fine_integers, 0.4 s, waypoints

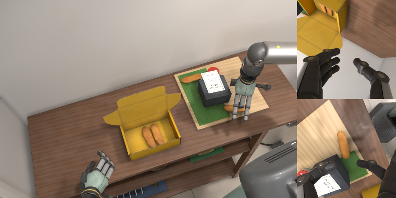R 446 -340 114, -1 1 -100, -74 67 2, 40, tips 0 -29 130, 23 103 129, 0 29 131, -23 102 130. L 498 298 210, 75 -44 -50, 22 87 -44, 31, tips 0 25 145, 23 -23 146, 0 -23 146, -23 -23 146. Base. Camera 70 283 1226, 46 -23 -86, -54 -84 -6
44636,-33978,11374,12684,-28668,-269,4035,0,-2948,13001,2303,10267,12917,0,2857,13079,-2303,10223,12958,49808,29756,20953,32,21599,-6318,3057,0,2517,14508,2303,-2310,14620,0,-2309,14620,-2303,-2309,14620,0,0,0

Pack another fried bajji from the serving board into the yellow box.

44863,-34999,11018,14279,-27885,-268,4957,0,-3470,12985,2303,10298,12892,0,3267,13156,-2303,10263,12940,49813,29788,20960,32,21594,-6322,3056,0,2496,14526,2303,-2316,14593,0,-2316,14593,-2303,-2316,14593,1,3,1
